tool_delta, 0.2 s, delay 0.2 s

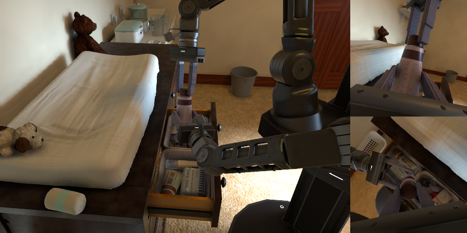R 36 441 806, -5 94 -34, -75 19 63, 38. L 33 521 773, -26 7 96, 96 15 25, 61. Camera 746, 0 56 83, 100 0 0

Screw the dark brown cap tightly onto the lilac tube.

R500500500499500558498 L501501499503500501497
